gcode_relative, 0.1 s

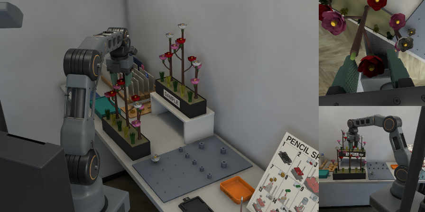R 523 91 1112, 0 0 -100, 9 -100 0, 48. Camera -777 -683 1816, 79 37 -48, 41 -91 -3

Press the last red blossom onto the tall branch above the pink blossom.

G91 G1 X0.0 Y0.0 Z0.0 A0.0 B0.0 C0.0 S47.8
